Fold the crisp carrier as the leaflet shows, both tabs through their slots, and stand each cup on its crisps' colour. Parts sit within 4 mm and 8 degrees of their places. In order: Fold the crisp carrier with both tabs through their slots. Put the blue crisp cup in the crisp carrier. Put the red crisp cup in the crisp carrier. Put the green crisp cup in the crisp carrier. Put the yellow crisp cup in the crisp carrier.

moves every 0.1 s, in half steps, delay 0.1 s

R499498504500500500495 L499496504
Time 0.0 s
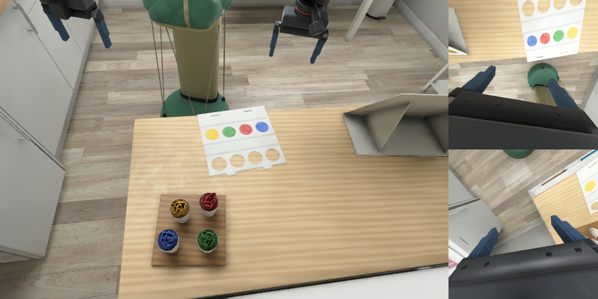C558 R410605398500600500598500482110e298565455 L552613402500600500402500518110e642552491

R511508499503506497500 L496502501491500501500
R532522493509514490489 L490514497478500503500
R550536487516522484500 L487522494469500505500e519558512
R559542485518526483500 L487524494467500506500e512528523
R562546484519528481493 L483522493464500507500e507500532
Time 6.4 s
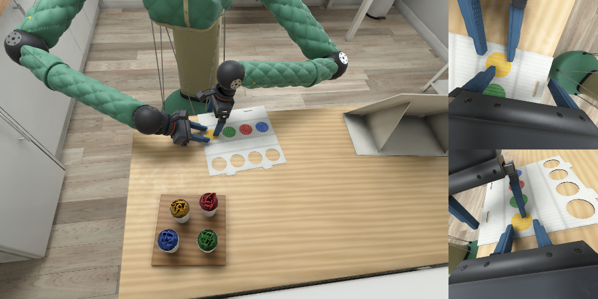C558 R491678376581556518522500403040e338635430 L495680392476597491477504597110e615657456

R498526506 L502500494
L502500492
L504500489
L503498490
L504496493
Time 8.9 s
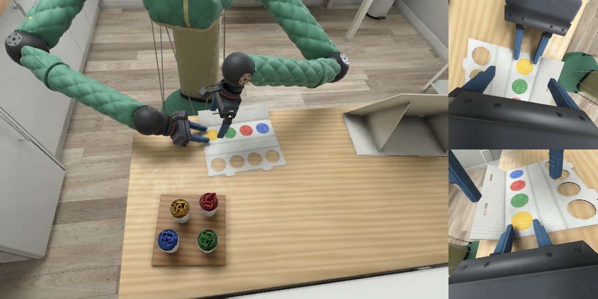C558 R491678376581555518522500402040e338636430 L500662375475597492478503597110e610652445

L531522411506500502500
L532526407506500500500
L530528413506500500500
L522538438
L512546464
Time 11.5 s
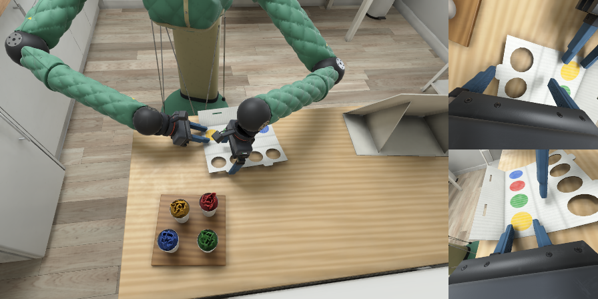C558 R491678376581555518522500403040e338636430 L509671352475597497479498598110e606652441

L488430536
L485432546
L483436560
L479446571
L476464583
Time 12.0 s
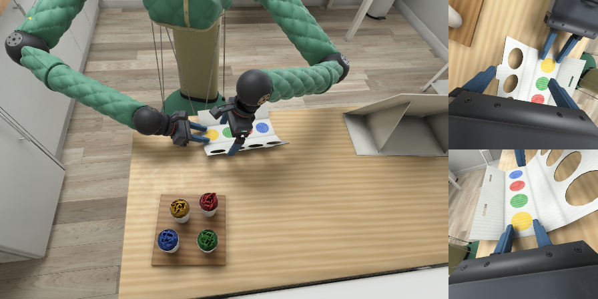C558 R491678376581555518522500403040e338636430 L506655363475597497479498598110e609648441

R501528504 L473484590
L476510589496502499500
L482528582490502499496
L488538563486500498500
L489550547486500498500
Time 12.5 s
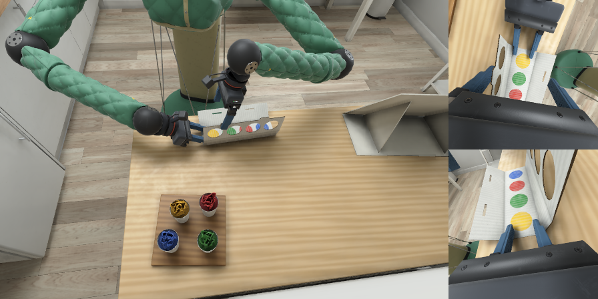C558 R491678376581555518522500403040e338636430 L501655384476597491480504598107e615648449

L492548533482500496500
L493550529480500496500
L495550523482500496500
L496546513488500498500
L498530506494500498500
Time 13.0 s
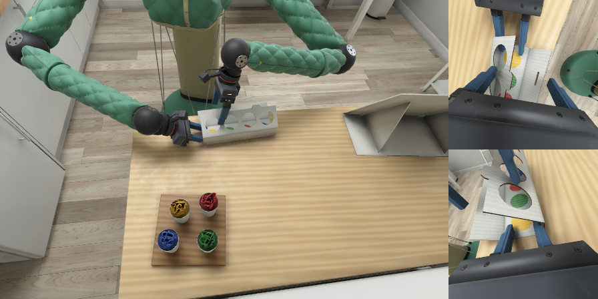C558 R491678376581555518522500403040e339636430 L499667391479594474480522596106e620650458

hold
hold
hold
L499502496502500501482
L501502492504500501465
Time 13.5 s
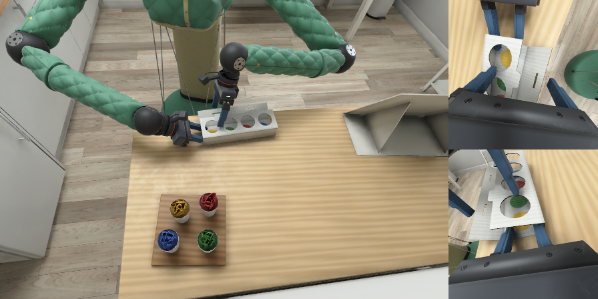C558 R491678376581555518522500403040e338636430 L499670392479594473480523595106e620651458

L501498490506500502500
L501494492510500501460
L502494488514498502479
L500494487518498504483
L501492492520500504500
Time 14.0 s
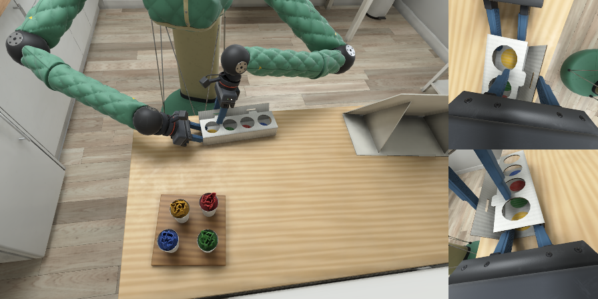C558 R491678376581555518522500403040e339636430 L500670390478595480480515597046e619651456

L499492496522500505490
L499492496520500504500
L499494497516500503491
L499496497514500502500
L498496499512500502490
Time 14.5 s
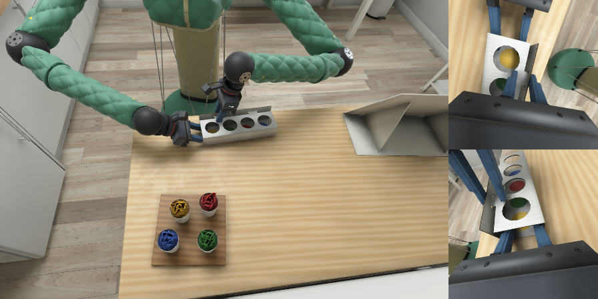C558 R491678376581555518522500403040e338636430 L500668389474597496480498598024e616651453

L498496499512500502500
L498498499511500504500
hold
hold
hold
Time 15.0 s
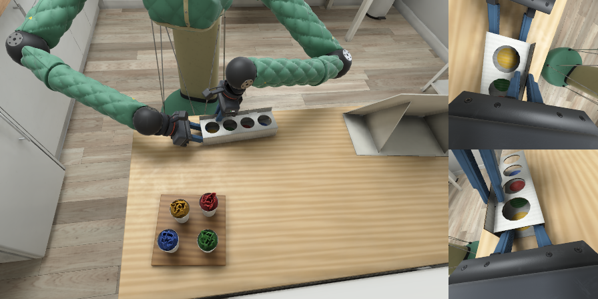C558 R491678376581555518522500403040e338636430 L500668389473596505480490597014e615652452

L498498499500500500493
hold
hold
hold
hold
hold
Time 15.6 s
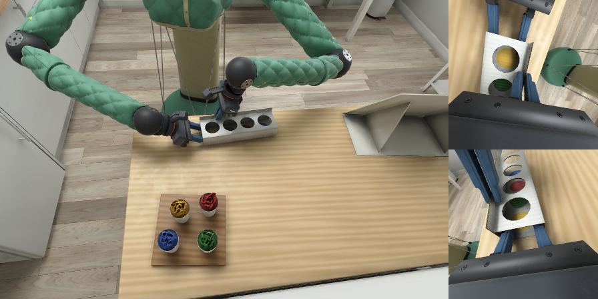C558 R491678376581555518522500403040e338636430 L500668389473596505480489597006e615652452

R500528506498500506490 L500496500500500500518
R498526506 L500490500
R499512504 L500470500498500499500e491500489
R495496503 L503448499498500499512e491494482
R483484501 L500426487496500499500
R465470497 L495414471497498497506
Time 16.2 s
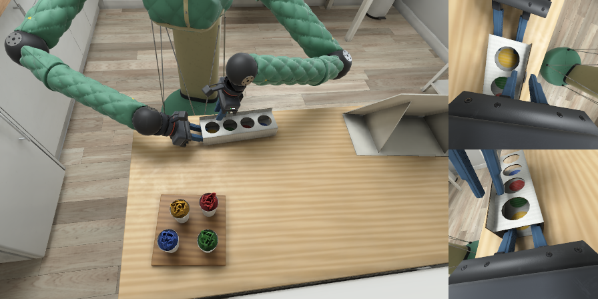C558 R491678376581556518522500402030e337634430 L500662388473596505480489597025e614650448

R446456493 L482432440498498493500
R432450491 L470466411499498491506
R428448490 L465488392499498491500
R430450488 L466494390499498491505e439466422
R432450489 L468494391499498491500e456428421
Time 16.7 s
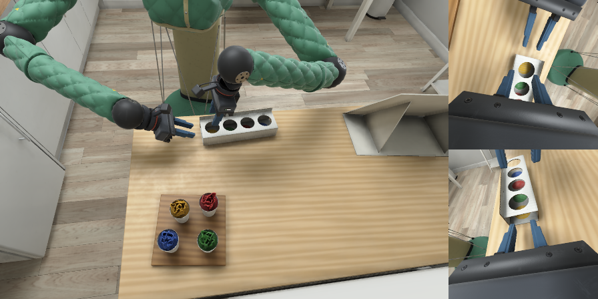C558 R476667373580557518522500402030e325627434 L495650367479598503478492597042e599646429

R436448490 L470492392497498491506e459414424
R444458492 L470492392497496491500e441440429
R456468494 L468492391497496491506e423466431
R475482498 L466494390499498491500e420466435
L468494389499498491505e420452435
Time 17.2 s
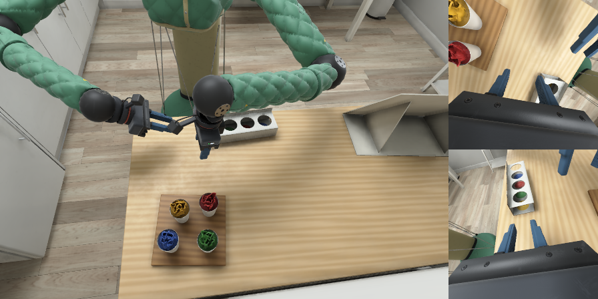C558 R461656370580557518522499402030e318623438 L486649338487599502475494597054e585630412

L469492387497496491500e413456438
R499498502 L468494389497496491506e401468441
L466494390497498491500
R497498503 L466492388497498491506
L466494390497498491500
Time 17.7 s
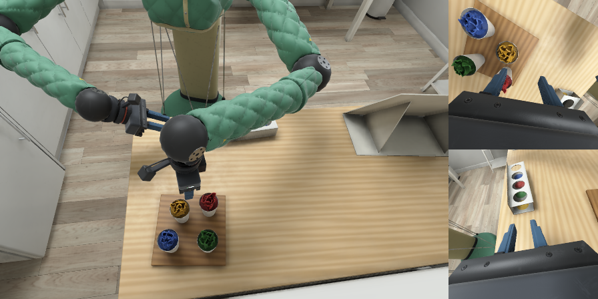C558 R461656370580557518522500403030e317622438 L478647309495600502473496596071e562619397

L467498393497498491500
L474514410496498492500
L480526433
L487530456
L493524475
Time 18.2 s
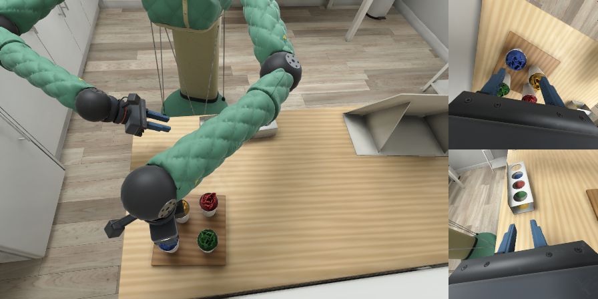C558 R461656370580557518522500403030e317622438 L471650285500600502471499596071e540613390

L499514489
hold
hold
hold
hold
hold
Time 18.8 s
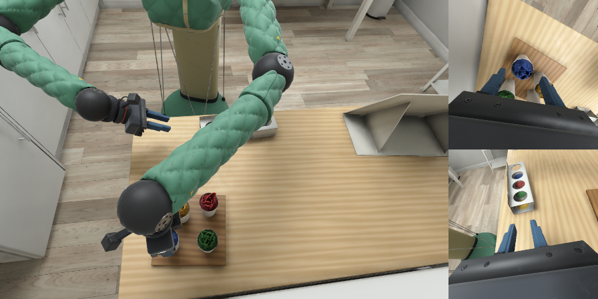C558 R461656370580557518522500403030e317622439 L471653282500600500471500596071e538614390

R501498503 L501498504
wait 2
R499498502
hold
L497500503
L497516501
L498532499e467510498
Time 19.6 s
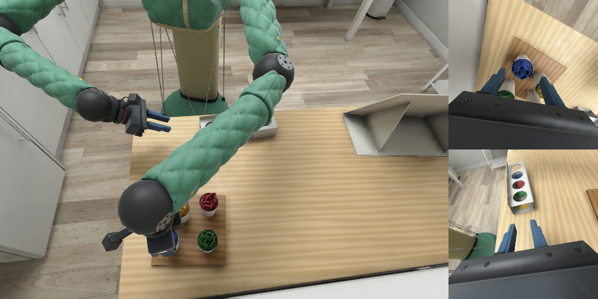C558 R461656370580557518522500403030e318622438 L471653283500600500471500596071e538614390

L498542499e467512498
L500536500498500499493
L499524502
L499510502
L499502504
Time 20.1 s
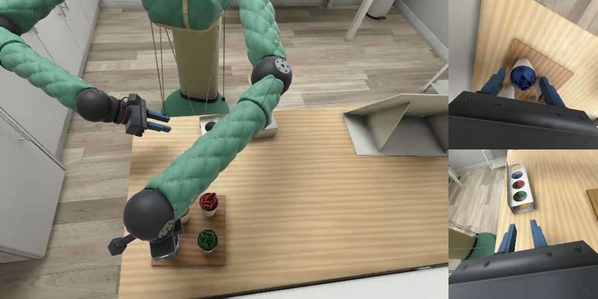C558 R461657370580557518522500403030e318622438 L471663282500600500471500596064e538617390

hold
hold
L499496502500500500484
hold
L499498504
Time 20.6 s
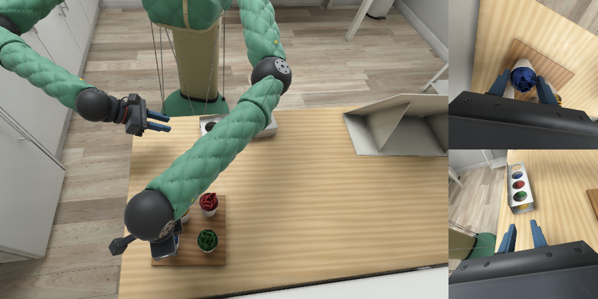C558 R461657370580557518522500403030e318622438 L471663282500600500471500596052e538618390

hold
L501498504500500500495
hold
L499498502
hold
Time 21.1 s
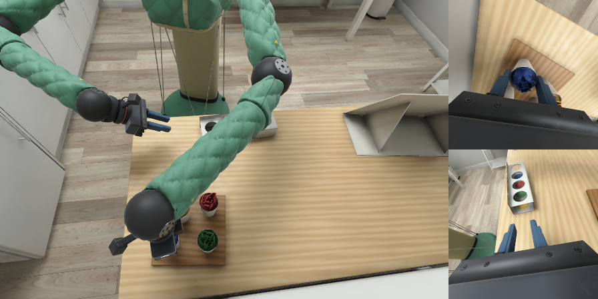C558 R461657370580557518522500403030e318623438 L471663282500600500471500596052e538618390

hold
L499474502
L499448502
L499414504
L500396506
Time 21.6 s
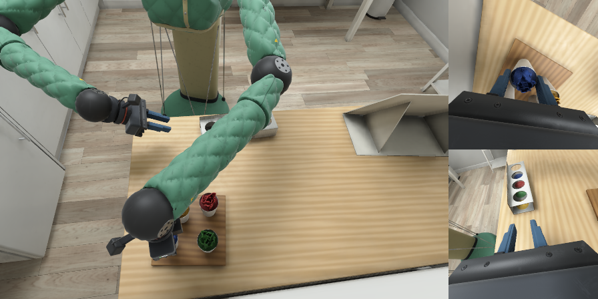C558 R461657370580557518522500403030e318623438 L471657282500600500471500596052e538614390

L505386510e478444489
L510394520
L529424547
L550458575
L564486590e594526528
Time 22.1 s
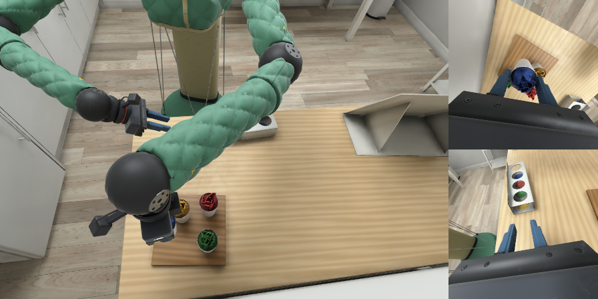C558 R461657370580557518522500403030e318622438 L475633289501600499471501596052e550607391

L566494595e603506533
L567498599e610482537
L563500600e604480542
L563500600e593496544
L563500598e585512548
